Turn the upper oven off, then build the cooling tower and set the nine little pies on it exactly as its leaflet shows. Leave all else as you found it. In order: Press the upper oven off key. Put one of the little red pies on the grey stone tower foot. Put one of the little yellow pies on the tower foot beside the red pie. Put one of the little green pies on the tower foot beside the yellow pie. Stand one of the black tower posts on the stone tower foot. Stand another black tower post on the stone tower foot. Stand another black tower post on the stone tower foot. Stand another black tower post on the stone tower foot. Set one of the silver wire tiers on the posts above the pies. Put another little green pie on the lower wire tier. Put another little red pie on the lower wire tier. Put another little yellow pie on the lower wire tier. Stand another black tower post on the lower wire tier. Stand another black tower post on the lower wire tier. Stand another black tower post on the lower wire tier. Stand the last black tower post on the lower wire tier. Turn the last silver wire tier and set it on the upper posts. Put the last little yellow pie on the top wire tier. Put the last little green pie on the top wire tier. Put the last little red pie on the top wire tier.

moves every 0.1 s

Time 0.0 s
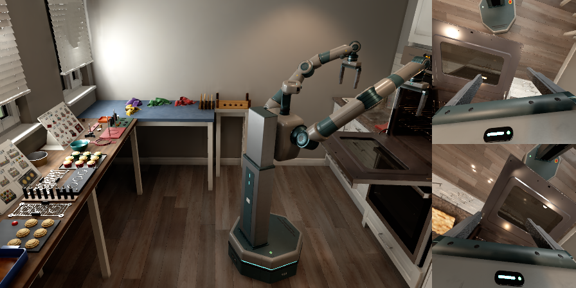C525 R772641667500600500461500592128e701613641 L735635790500600500461500592128e662609809

R498499501 L498499501
R498497501 L498497501
R498491501e503493502 L498492501e503495498
R498483501e503484502 L498484501e503485499
R498474501e503476502 L497475500e503478498
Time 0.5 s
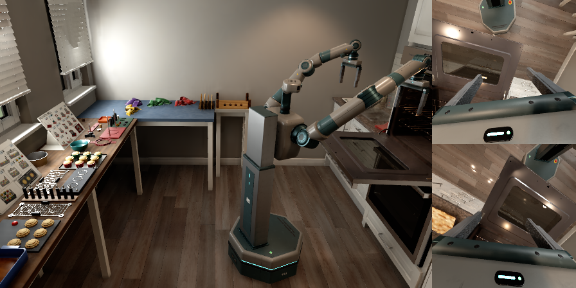C525 R773638667500600500461500592128e701611641 L735632790500600500461500592128e662607808

R497467500e503472505 L497467501e505475492
R498466500e504472506 L497466501e505475492
R498467500e504472505 L498468501e504474491
R499470501e503473503 L498471500e504475496
R499471501e503473503 L498472500e504475498
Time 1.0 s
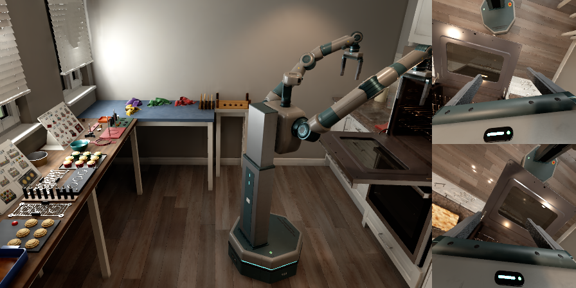C525 R772625667500600500461500592128e702599642 L735619790500600500461500592128e663595806

R498470501e503473503 L498471501e504475497
R498471501e503473502 L498472501e504475498
R497472501e502473501 L498473501e504476501
R498476501e502475498 L497477500e503476506
R498483501e502481497 L498484501e502481507
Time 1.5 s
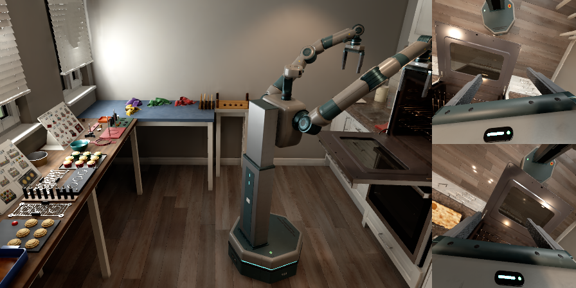C525 R772614667500600500461500592128e702588642 L735608790500600500461500592128e663584807

Re502490499 Le502490504
hold
hold
hold
L504497498500501496493
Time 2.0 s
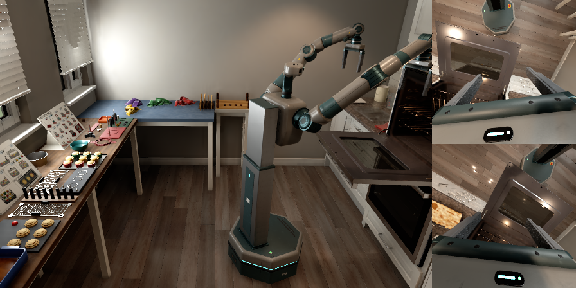C525 R773613667500600500461500592128e701585641 L735607790500600500461500592128e662581809

L512496495501502491481
L522494491501503485500
L529492487502505481487
L534491485502506478500
L537490484502506476487
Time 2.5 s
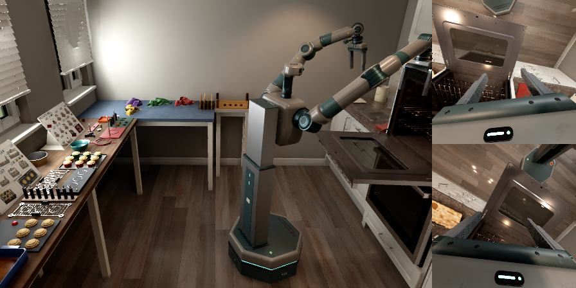C525 R772613667500600500461500592128e701585641 L746605786522597502467506594084e659579808

L538489484501506475500
R498499501 L538488483501506475487e487492504
L538487483502506475500
L537487483502506475488
L537487482502506475500
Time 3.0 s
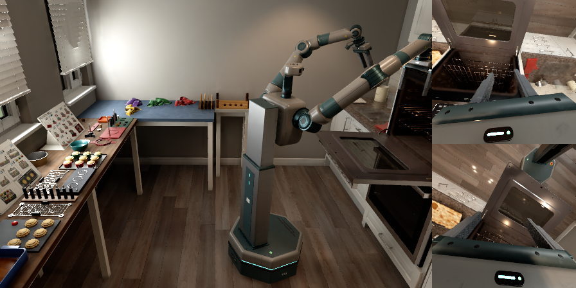C525 R772613667500600500461500592128e701585641 L763600779554584502478512597058e654575810

L537487483501506475487
L537486483501506474500
L537485483501506474487
L536485483502506475500
L536485482502506475487e500499494
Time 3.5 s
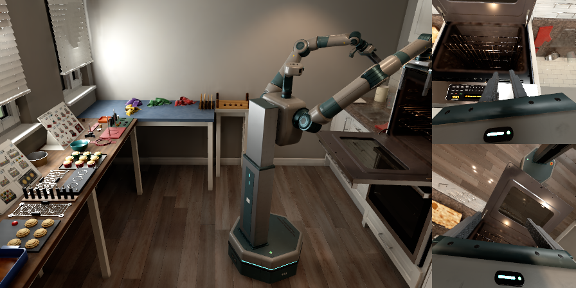C525 R772613667500600500461500592128e701585641 L779595772580560499491514599020e651574812

L535485481502506475500e501499489
L535485482502506475489e504501490
L534485482502506475500e510505492
L533485482502506475494e515508492
L531486483502506476500e517510492
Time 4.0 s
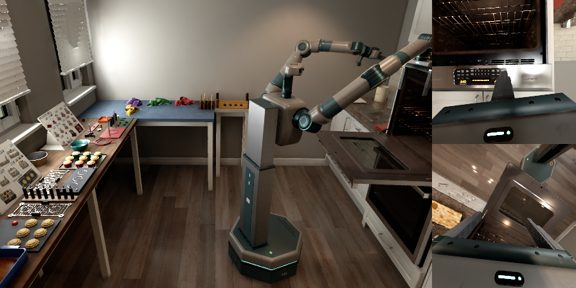C525 R772613667500600500461500592128e701585641 L794589765595530494503512599000e653574808

L528487483502506478500e520512491
L526488483502506480500
L524489483502506481500
L523489484501506481500e540535517
L525487485501506479500e548547525
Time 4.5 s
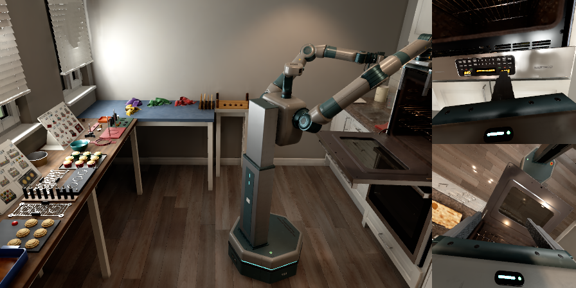C525 R772613666500600500461500592128e701585641 L806585757599503486514506599000e662581807

L529485488501505477500e554556523
L535485490501505479500
L539486490501504482500
L539490493
L535494496500501493500
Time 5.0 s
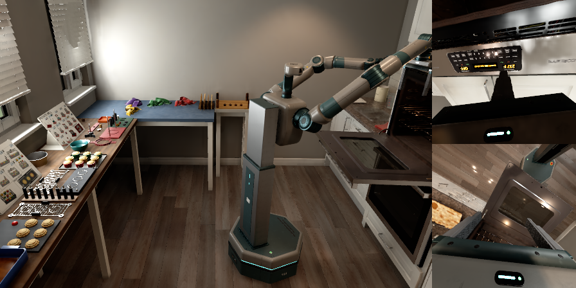C525 R773613667500600500461500592128e701585641 L822581753596481480520500598000e681601810

L523496499
hold
hold
hold
hold
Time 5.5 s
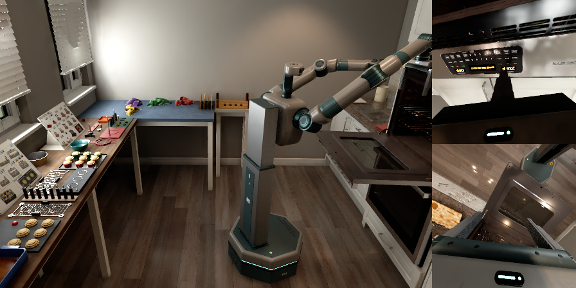C525 R772613667500600500461500592128e701585641 L826580753596479480521500598000e686606805

hold
hold
hold
hold
L496498503
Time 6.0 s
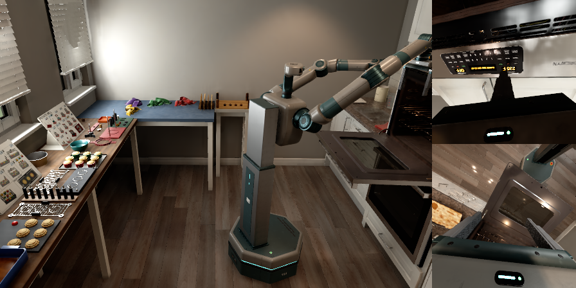C525 R773613667500600500461500592128e701585641 L827581752596479480521500598000e686606805

L495497503
hold
hold
hold
hold
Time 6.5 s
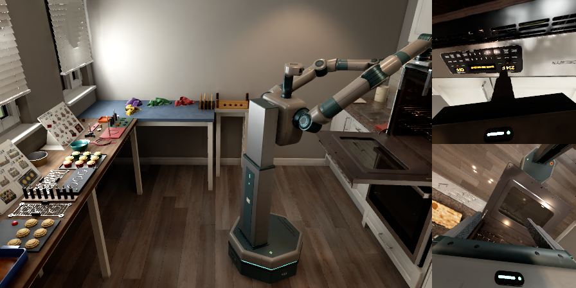C525 R772613667500600500461500592128e701585641 L826580753596479480521500598000e686606805

L504499500
L511500500500501500500
L517500500
L518501500500501500500
L516501499500501500500
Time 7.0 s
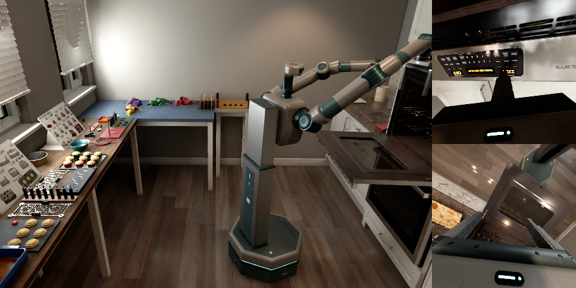C525 R773613667500600500461500592128e701585641 L832581752596479479522500598000e689610799

L511499500500501500500
L508499501
L505498501
hold
L499498500
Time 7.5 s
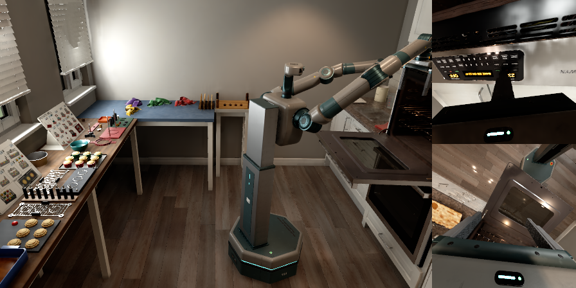C525 R772613667500600500461500592128e701585641 L837581752595480478523500597000e692615788

hold
hold
hold
hold
hold
L494504503
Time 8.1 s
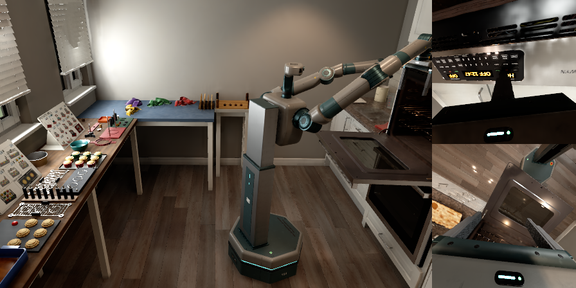C525 R772613667500600500461500592128e701585641 L837580752595480478522500597000e692616786

L489502502e502501526
L485501502e501500533
L483497502
L482496502
L481497501
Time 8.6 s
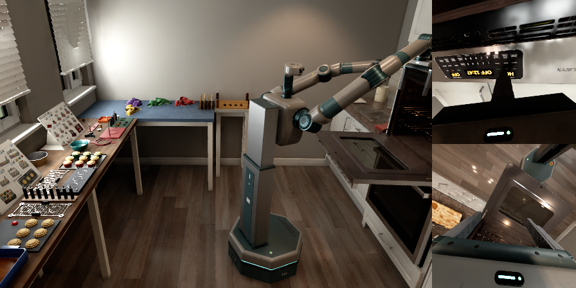C525 R773613667500600500461500592128e701585641 L833581753596480479522500598000e691614798

L473499501
L462500502500501499500
L451502506500501500510
L442508513500500503509
L438516520500498507517
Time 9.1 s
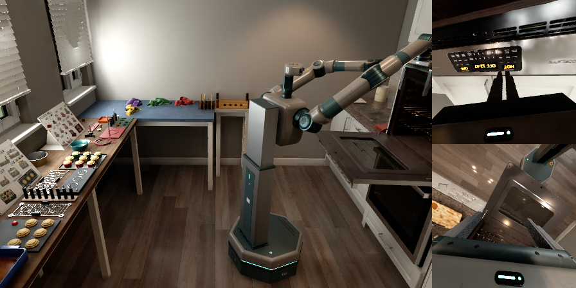C525 R773613667500600500461500592128e701585641 L819582754596480478522500598008e685608818

L439527527499496512500
L443536533499495516515
L446541537499494518500e458470538
L448544540499494519512e457472534
L448544541499494520500
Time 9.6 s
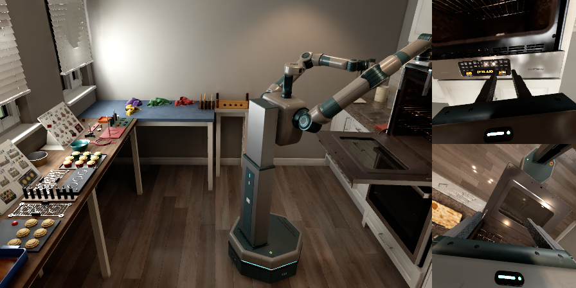C525 R772613667500600500461500592128e701585641 L795595766599498485515506599044e668597837

L447544542499493520512
L447543541499493520500
L446544541499493520511
L446544540499493520500
L446544540499493520512e461489523
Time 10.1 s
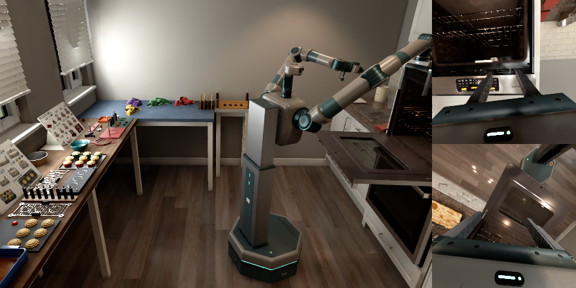C525 R772613667500600500461500592128e701585641 L774613782597524494504510599067e651590849

L446544540498493520500e462491522
L446543541498493520512e462494522
L445543540498493520500e464498522
L445543540499494520512e466501522
L444543540499494520500e467503523
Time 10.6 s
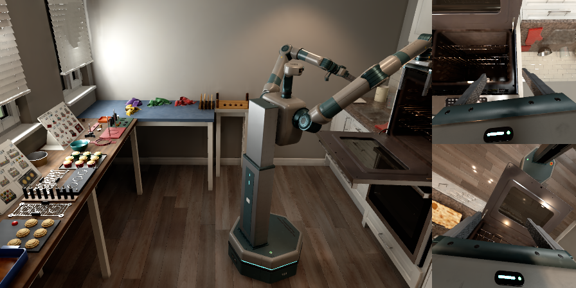C525 R772613667500600500461500592128e701585641 L752631798588548501492512599103e634588859

L444543540499493520512e469506523
L444542539498493519500e470508523
L444542539498493519512e471511523
L443542539498493519500e472513523
L443542539499493520500e473515523
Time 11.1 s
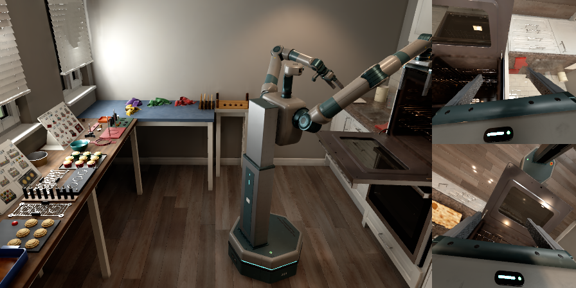C525 R772613667500600500461500592128e702585641 L729649814572569507480510597127e621591869

L443542539499493520500e474516522
L443541539498493520500e474518522
L443541538498493520500e474519522
L443540538498493519500e476524523
L443539537499493519500e481533527
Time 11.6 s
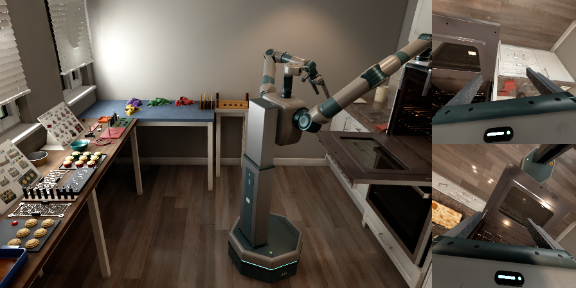C525 R772613667500600500461500592128e702585641 L706666829550586511469506595127e609599878

L446537535499494518500
L454531530499495516500
L465524523499496512500
L478514514499497508500
hold
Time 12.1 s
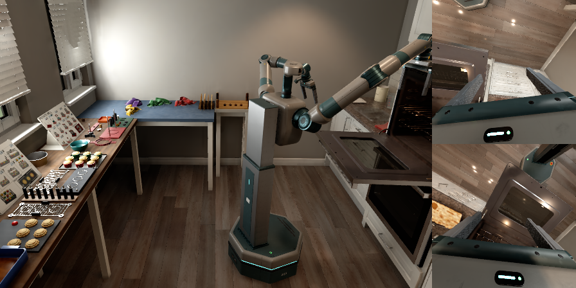C525 R772612667500600500461500592128e702585641 L689678841532594512463501593127e602611887

hold
hold
hold
hold
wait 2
L500500499
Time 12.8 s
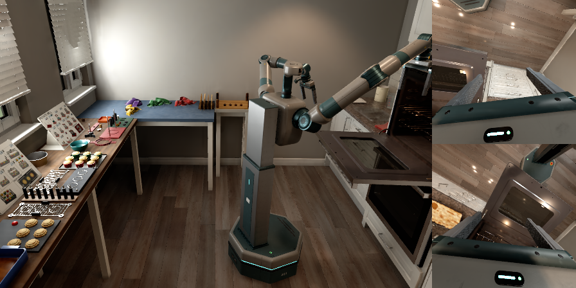C525 R772613667500600500461500592128e702585641 L688678841531594512462500592127e601611887

hold
hold
L499499499
hold
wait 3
R498500498
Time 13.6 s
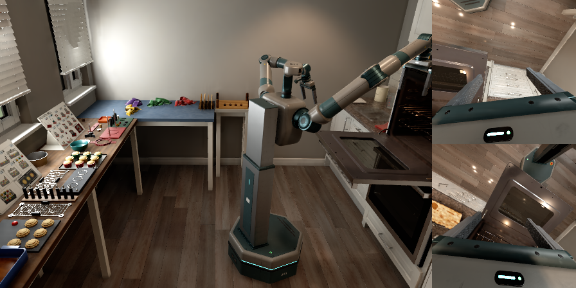C525 R772613667500600500461500592128e702585641 L688678841531594512462500592127e602611887

R497500495500501499500
R496501490500502499500
R495502486500503499500
R494503482499504499500e492500490
R493505479499505498500e489499487
